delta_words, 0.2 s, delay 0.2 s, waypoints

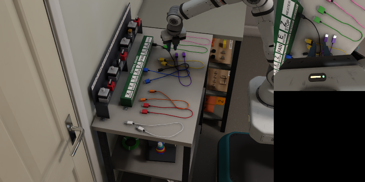R 100 1242 1426, -6 99 16, 96 1 28, 22. Base. Camera 1314, -4 73 68, 100 6 0

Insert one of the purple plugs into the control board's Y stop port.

R right 25 down 2 away 22 cw 13 tipright 1 B499500500
